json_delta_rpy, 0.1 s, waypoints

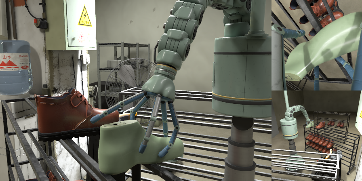R 248 669 915, 20 36 -91, -87 49 0, 105, tips 0 -59 191, 138 -45 165, 35 48 192, -35 48 192, -138 -45 165. Camera 2 1243 1165, 41 -90 -16, -91 -41 -1

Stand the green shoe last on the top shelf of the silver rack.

{"arm": {"position": {"x": 0.5, "y": 2.3, "z": -7.8}, "rotation": {"roll": 0.3, "pitch": -0.3, "yaw": -0.3}, "thumb": {"thumb_x": 0.0, "thumb_y": -0.7, "thumb_z": 0.2}, "index": {"index_x": 0.6, "index_y": 0.1, "index_z": 0.3}, "middle": {"middle_x": -0.3, "middle_y": 0.6, "middle_z": 0.0}, "ring": {"ring_x": 0.3, "ring_y": 0.6, "ring_z": 0.0}, "little": {"little_x": -0.2, "little_y": 0.3, "little_z": -0.1}}}
